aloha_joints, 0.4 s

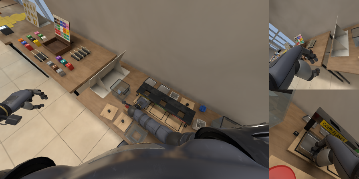R joints 6 -1 -39 65 -49 -72 102, 453 -125 774, 15 -14 -98, 68 -70 21, 0, tips 15 40 123, 23 52 125, 6 52 124, -10 43 56, -20 38 54. L joints 94 112 -114 130 55 -25 25, 399 412 1138, 26 -4 -97, -95 17 -26, 22, tips 15 -28 124, 24 -65 125, 7 -65 125, -10 -40 66, -22 -39 59. Torso joints 897. Base. Camera 118 -11 1593, 52 -8 -85, -16 -99 0
[1.644, 1.950, -1.996, 2.270, 0.962, -0.441, 0.432, 0.23, 0.015, -0.028, 0.124, 0.024, -0.065, 0.125, 0.007, -0.065, 0.125, -0.010, -0.040, 0.066, -0.022, -0.039, 0.059, 0.097, -0.013, -0.682, 1.130, -0.852, -1.251, 1.779, 0.00, 0.015, 0.040, 0.123, 0.023, 0.052, 0.125, 0.006, 0.052, 0.124, -0.010, 0.043, 0.056, -0.020, 0.038, 0.054, 0.897, 0.000, 0.000, 0.000]

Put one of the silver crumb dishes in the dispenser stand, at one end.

[1.645, 1.950, -1.996, 2.270, 0.962, -0.441, 0.432, 0.23, 0.015, -0.029, 0.124, 0.024, -0.065, 0.125, 0.007, -0.065, 0.125, -0.010, -0.040, 0.065, -0.021, -0.039, 0.059, 0.097, -0.015, -0.683, 1.122, -0.856, -1.248, 1.787, 0.00, 0.020, 0.074, 0.105, 0.018, 0.031, 0.114, 0.005, 0.035, 0.113, -0.010, 0.043, 0.056, -0.020, 0.038, 0.054, 0.897, 0.000, 0.000, 0.000]
